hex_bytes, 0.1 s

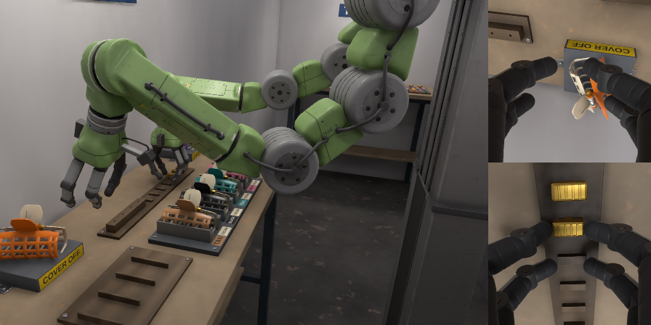R -202 451 1082, 0 100 0, 96 0 -27, 25, tips 18 -21 145, 18 20 144, -18 20 144, -18 -20 144. L -259 313 656, -29 92 25, -25 17 -95, 20, tips 19 18 147, 18 -18 147, -18 -40 147, -18 41 147. Base. Camera 1333, 2 35 94, 100 -4 0

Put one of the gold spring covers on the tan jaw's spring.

80680080C800800800B3B800800800800800800800800800800800800800800800800800800D6F800800800800800800800800800800800800800800800
